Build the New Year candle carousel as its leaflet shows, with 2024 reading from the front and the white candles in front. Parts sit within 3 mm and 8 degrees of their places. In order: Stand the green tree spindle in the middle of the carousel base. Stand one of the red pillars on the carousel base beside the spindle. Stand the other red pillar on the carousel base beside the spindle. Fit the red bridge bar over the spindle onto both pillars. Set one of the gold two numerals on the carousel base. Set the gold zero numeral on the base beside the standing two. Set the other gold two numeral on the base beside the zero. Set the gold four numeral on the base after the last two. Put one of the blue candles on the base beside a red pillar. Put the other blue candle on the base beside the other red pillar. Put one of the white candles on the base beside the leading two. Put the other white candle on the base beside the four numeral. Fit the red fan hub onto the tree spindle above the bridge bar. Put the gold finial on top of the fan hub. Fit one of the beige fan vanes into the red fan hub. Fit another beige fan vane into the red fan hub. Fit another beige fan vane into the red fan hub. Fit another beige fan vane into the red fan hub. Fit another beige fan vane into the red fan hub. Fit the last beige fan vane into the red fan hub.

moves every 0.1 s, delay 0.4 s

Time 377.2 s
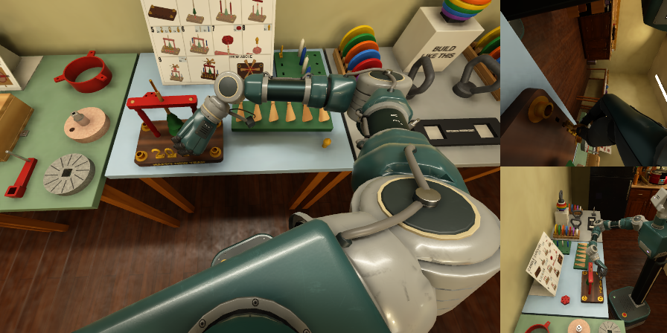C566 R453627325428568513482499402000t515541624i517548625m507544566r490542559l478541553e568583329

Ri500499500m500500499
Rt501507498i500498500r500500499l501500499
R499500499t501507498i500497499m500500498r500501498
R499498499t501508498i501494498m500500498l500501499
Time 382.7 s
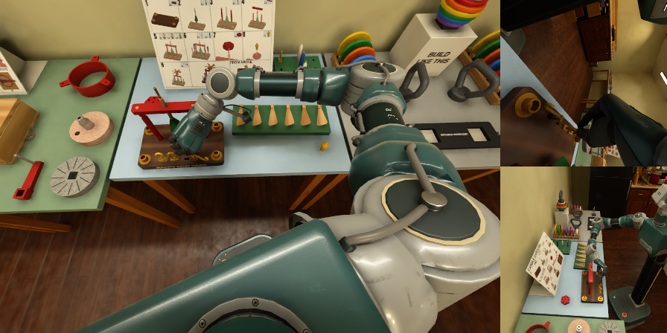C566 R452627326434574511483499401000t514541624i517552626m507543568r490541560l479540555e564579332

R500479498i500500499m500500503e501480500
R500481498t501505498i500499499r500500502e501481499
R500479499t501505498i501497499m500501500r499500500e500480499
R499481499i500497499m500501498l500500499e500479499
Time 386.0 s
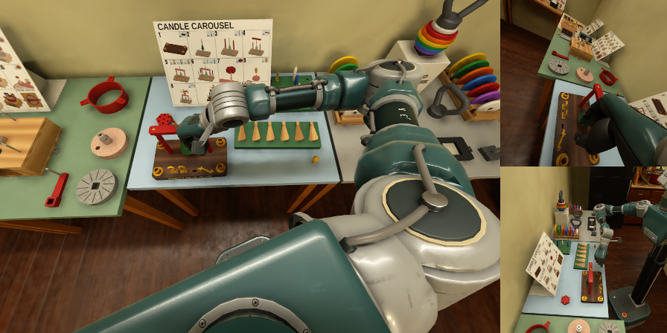C566 R464627324487598485418498557008t515531624i516564626m507544574r490541566l478539560e573581328

R509519497493536515500
R509534497495536515500
R508545496497534516500
R508550496499532515500e501542458
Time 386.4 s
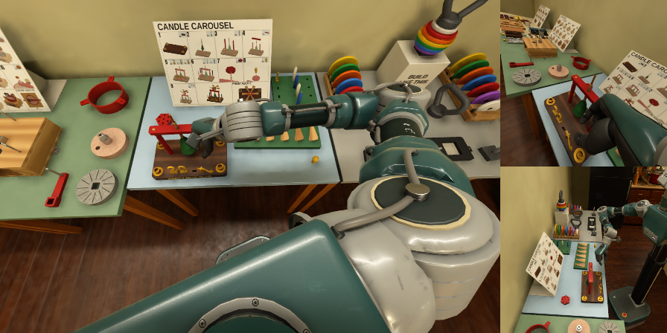C566 R467628324461591483455498589008t515531624i516564626m507544574r490541566l478539560e579589320

R506543495500525512500
R503530496501517508500
R501515498
R500505499500503501500
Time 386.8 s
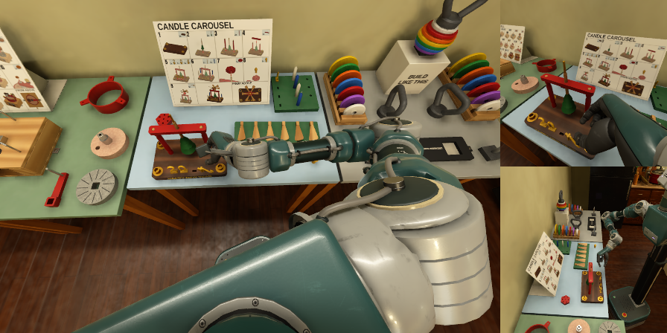C566 R470645324439579503502498600008t515531624i516564626m507544574r490541566l478539560e581607305

hold
hold
hold
hold
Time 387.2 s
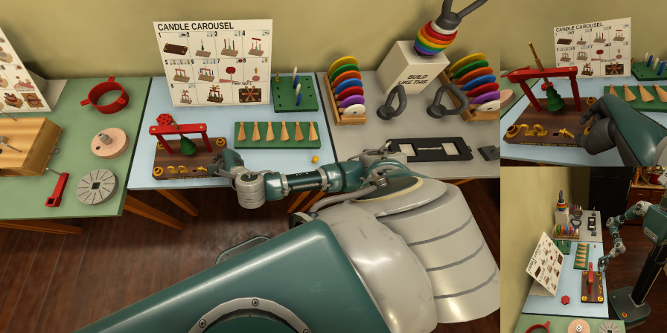C566 R471653324434574513517498598008t515531624i516564626m507544574r490541566l478539560e580613298

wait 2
R498503499
R497506499500500499500
R495510499
R494513499500499498500
R494515499
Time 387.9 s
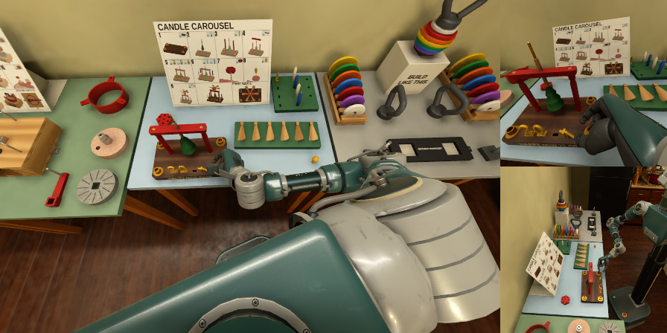C566 R471654324434574513518498598008t515531624i516564626m507544574r490541566l478539560e580613298

R496515499t500502500i500498500e496503500
R498512498i500496499m500500499r500500499l501501499
R499508499i500499500m499500500r500499500l501500500
R499504499
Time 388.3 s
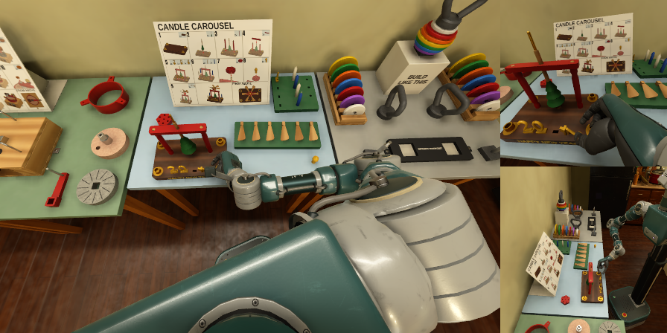C566 R469658324436575512517498599008t515531624i516564626m507544574r490541566l478539560e577616298

hold
R500500499
Rt500502500i500496500
Rt500504500i501494500
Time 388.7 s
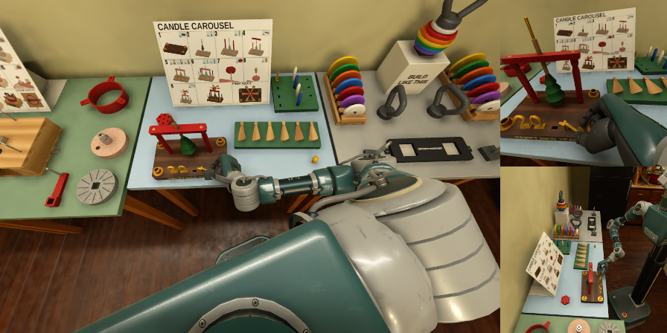C566 R469662324436575512517498599005t515533624i516562626m506544574r490540566l479539560e577616297

Rt500504500i501494500
Rt500504500i501494499
Rt499504500i500495499
Rt500501499i500497499
Rt500502499i500497499m501500499r500501499l500501499
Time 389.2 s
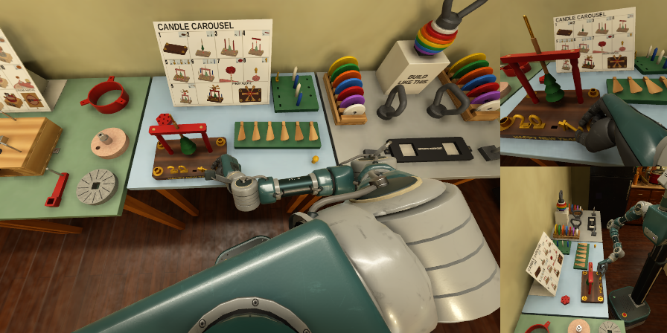C566 R469662324435575512517498599000t515536624i516557626m506544574r490540566l479539560e577616297

Rm501500498r500501498l500501498
hold
hold
R499497499
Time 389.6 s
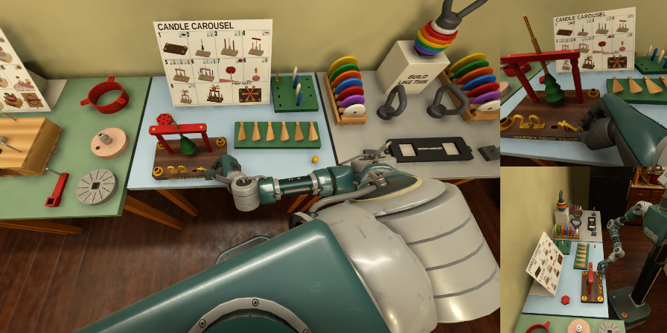C566 R469662324436575512517498599000t515536624i516555626m506544573r490541565l479539559e577616297

R499493499500500499500
R498487499499500497500
R497484499499500494500
R493484501498500488500
R491487502497500483500e472502518
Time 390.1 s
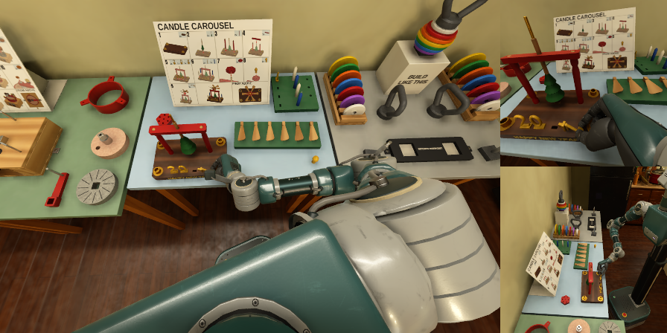C566 R469661324436576512517498599000t515536624i516555626m507544572r490541564l479540558e577616298

R490490502497500480500e465503520
R490493501497500480500e462503517
R490494501496500480500e460503515
R490494502496501480500e459501514
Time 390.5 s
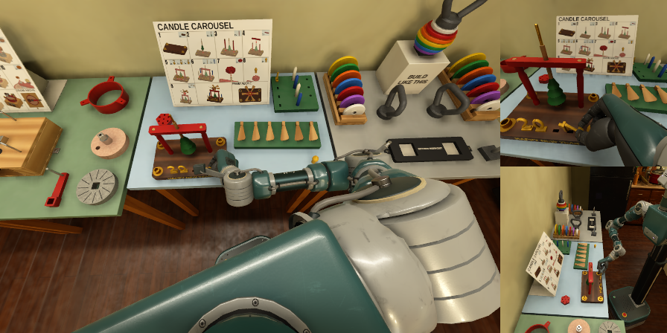C566 R467655324448585510517499599000t515536624i516555626m507544572r490541564l479540558e570617302

R490494503496501480500
R490494502497500480500
R490495502497500481500
R490496501496500482500e462481522
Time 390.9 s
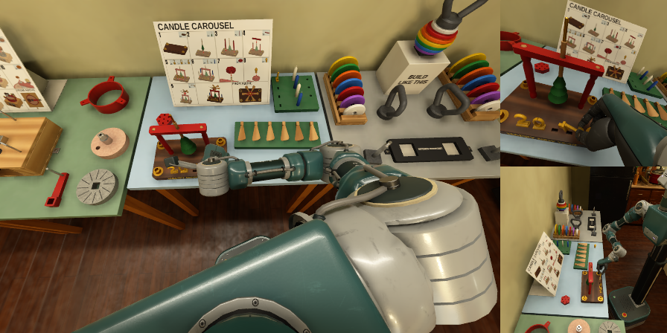C566 R464653325474596506518499598000t515536624i516555626m507544572r490541564l479540558e554618309

R491497500497500484500e465461538
R494497502498500487500e469452540
R497498502499501492500e480466525
hold
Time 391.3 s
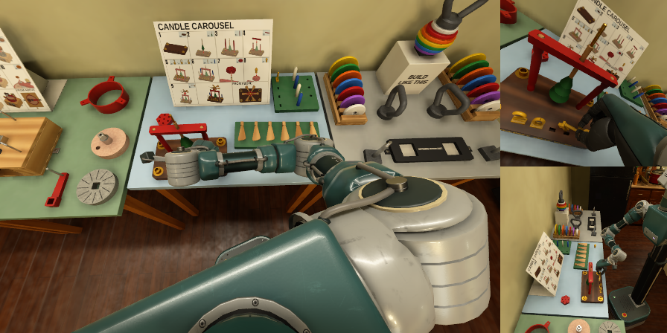C566 R461651326504600500518500598000t515536624i516555626m507544572r490541564l479540558e537615315

R500499498499500499500
hold
hold
hold
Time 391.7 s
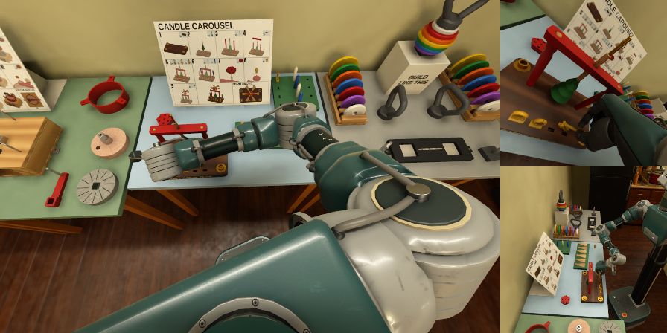C566 R461651327513599498519499598000t515536624i516555626m507544572r490541564l479540558e529601325

hold
hold
R500500498
hold
hold
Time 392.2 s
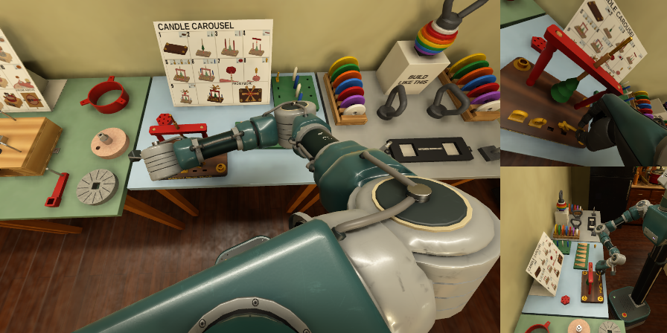C566 R461651327513599498519500598000t515536624i516555626m507544572r490541564l479540558e529601325

hold
R496500498500499496500e489489506
R493500498500497491500e477478510
R488499498500496486500e464469511
R486500497499496483500e457467507
R486499497499495481500e453467502
R486499497499495480500e454472495
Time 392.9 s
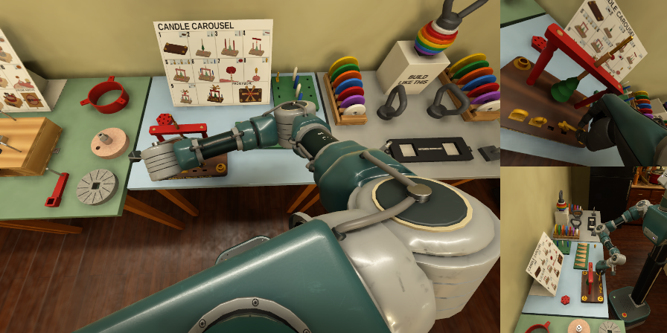C566 R460651327517599498518499598000t515536624i516555626m507544572r490541564l479540558e524597327

R486500497500495480500e454476489
R486501497500495481500e455481484
R487502497501495482500e460487481
R489503497501496485500e467493480
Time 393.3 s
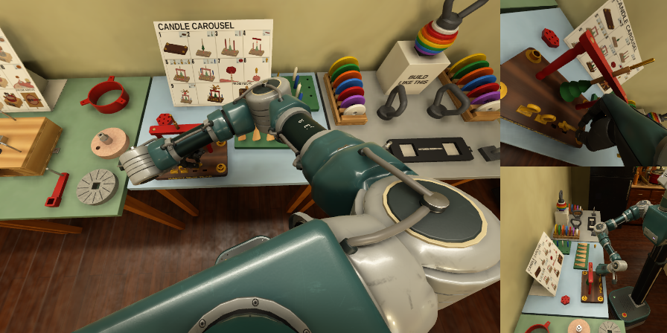C566 R455650326544590498510497599000t515536624i516555626m507544572r490541564l479540558e506585328

R493505498501497490500
R497505499
hold
R501501499
